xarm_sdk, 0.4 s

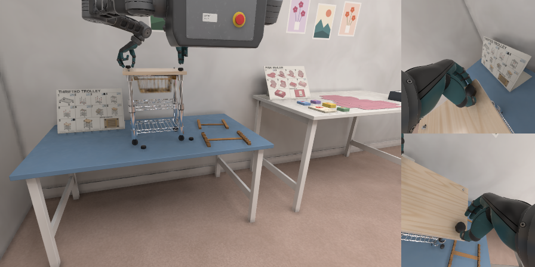R 429 18 475, 0 0 -100, 95 -31 0, 42, tips 14 19 125, 24 75 125, 6 75 125, -10 40 66. L 616 297 444, 1 -1 -100, -11 -99 1, 36, tips 15 -21 124, 24 -72 125, 6 -73 126, -10 -40 66. Base. Camera -856 325 529, 89 -30 -34, -31 -95 2
right.set_servo_cartesian([428.6, 18.5, 474.9, 179.8, 0.2, 71.8])
right.set_gripper_position(369)
right.move_thumb(14.4, 18.5, 124.7)
right.move_index(23.7, 75.0, 125.1)
right.move_middle(6.4, 75.3, 125.3)
right.move_ring(-9.9, 40.5, 66.2)
left.set_servo_cartesian([616.4, 297.1, 443.7, 179.4, -0.5, -6.6])
left.set_gripper_position(322)
left.move_thumb(15.5, -21.1, 124.4)
left.move_index(23.9, -72.1, 125.4)
left.move_middle(6.3, -72.9, 125.7)
left.move_ring(-10.2, -40.0, 65.7)
base.move(0.0, 0.0, 0.0)

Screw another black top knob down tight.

right.set_servo_cartesian([428.5, 18.5, 475.4, 179.8, 0.2, 71.8])
right.set_gripper_position(370)
right.move_thumb(14.7, 18.2, 124.3)
right.move_index(23.7, 75.1, 125.1)
right.move_middle(6.4, 76.0, 125.2)
right.move_ring(-9.9, 40.4, 65.5)
left.set_servo_cartesian([616.0, 296.9, 444.1, 179.4, -0.4, -6.9])
left.set_gripper_position(238)
left.move_thumb(15.5, -26.1, 124.4)
left.move_index(23.9, -67.1, 125.4)
left.move_middle(6.3, -66.9, 125.7)
left.move_ring(-10.2, -39.9, 65.6)
base.move(0.0, -0.2, 0.0)
